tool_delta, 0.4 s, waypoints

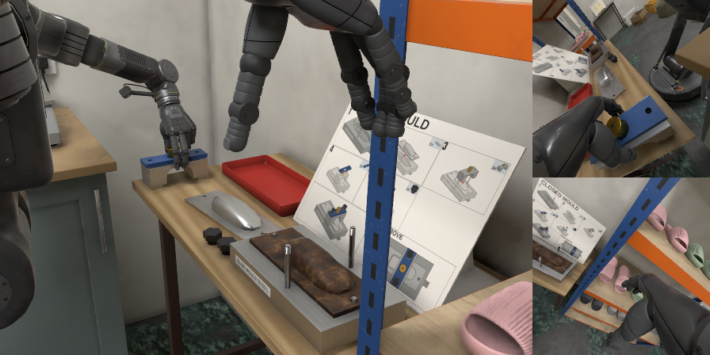R 32 117 402, 0 100 0, 92 0 40, 96, tips 15 -12 123, 21 106 124, 4 106 125, -13 107 122, -28 104 102. L -238 468 1313, 0 100 0, -49 0 87, 64, tips 15 -8 125, 24 -87 126, 7 -87 125, -10 -43 56, -22 -41 51. Base. Camera 524, 0 37 93, 100 1 0

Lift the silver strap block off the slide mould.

R499499500 L501500498500500500507t500504500i500497500m500497500r500500500l501501501 B500500500
